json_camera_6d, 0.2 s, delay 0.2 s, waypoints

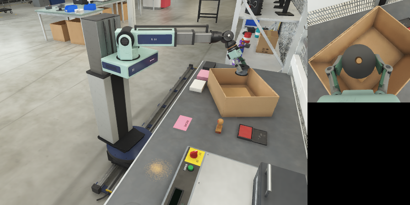R 575 -219 1338, 49 87 9, -64 43 -64, 79. Base. Camera 1558, -1 -84 -55
{"arm": {"position": [0.575, -0.219, 1.338], "rotation": [0.592, -0.257, -0.763, -0.640, 0.425, -0.640], "gripper": 0.079}, "base": [0.000, 0.000, 0.000]}

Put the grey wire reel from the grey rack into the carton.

{"arm": {"position": [0.576, -0.162, 1.377], "rotation": [0.592, -0.257, -0.764, -0.641, 0.425, -0.639], "gripper": 0.050}, "base": [0.000, 0.000, 0.000]}
